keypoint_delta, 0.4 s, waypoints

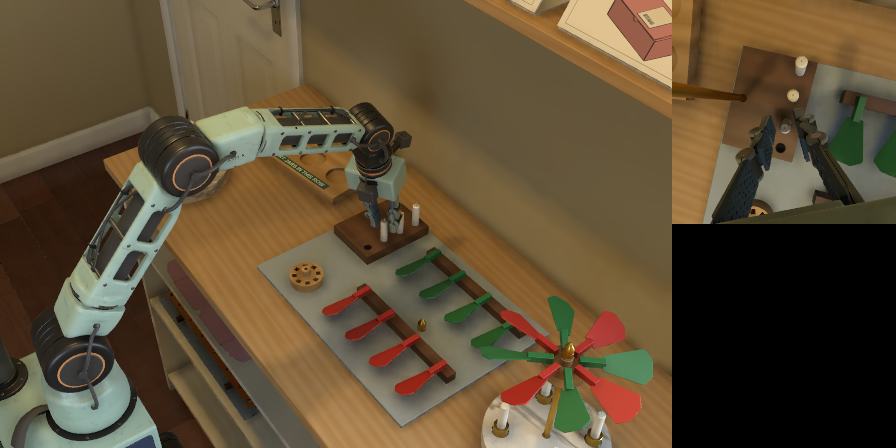R 78 1077 1219, 13 96 26, 90 0 -44, 28. Base. Camera 2019, -1 67 75, 100 2 0

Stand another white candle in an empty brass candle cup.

R499506499 B500500500
